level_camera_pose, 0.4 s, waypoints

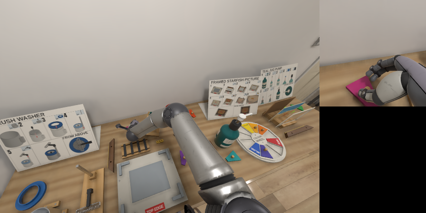R -202 642 446, -57 77 28, 45 0 89, 25, tips 13 20 105, 20 58 105, 6 58 105, -8 34 55. Base. Camera 699, 0 71 70, 100 0 0
R450660361443577528545500589025t500500500i500500500m500500500r500500500 B500500500

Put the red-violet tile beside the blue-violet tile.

R450669362443577529545500589026t500499500i500501500m500501500
